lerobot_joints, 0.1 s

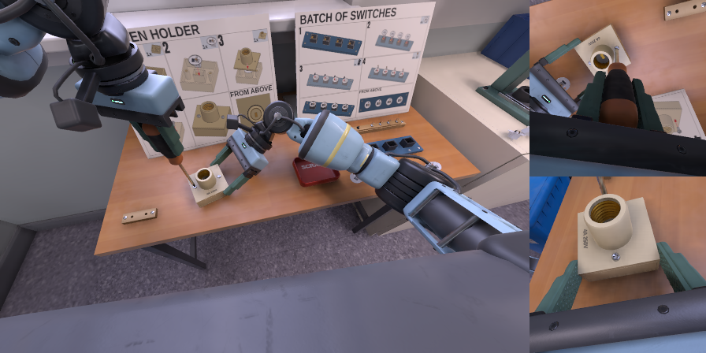R joints 92 17 -62 84 -78 70 -60, 493 71 27, -31 76 -57, 93 38 0, 86. L joints 136 37 -82 111 -77 99 -125, 469 139 181, 0 -1 -100, 35 94 -1, 29. Torso joints 269. Camera 224 -9 426, 54 -7 -84, -13 -99 0
{"right_j1.pos": 91.7, "right_j2.pos": 17.2, "right_j3.pos": -62.4, "right_j4.pos": 84.4, "right_j5.pos": -77.8, "right_j6.pos": 70.1, "right_j7.pos": -60.3, "right_grip.pos": 78, "left_j1.pos": 135.7, "left_j2.pos": 36.5, "left_j3.pos": -82.3, "left_j4.pos": 110.5, "left_j5.pos": -77.0, "left_j6.pos": 99.4, "left_j7.pos": -125.0, "left_grip.pos": 26, "t1.pos": 269.4}

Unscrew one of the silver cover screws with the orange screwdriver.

{"right_j1.pos": 91.6, "right_j2.pos": 17.2, "right_j3.pos": -62.4, "right_j4.pos": 84.2, "right_j5.pos": -77.8, "right_j6.pos": 70.1, "right_j7.pos": -60.5, "right_grip.pos": 70, "left_j1.pos": 137.4, "left_j2.pos": 37.1, "left_j3.pos": -85.3, "left_j4.pos": 111.3, "left_j5.pos": -76.7, "left_j6.pos": 97.0, "left_j7.pos": -96.2, "left_grip.pos": 0, "t1.pos": 270.1}
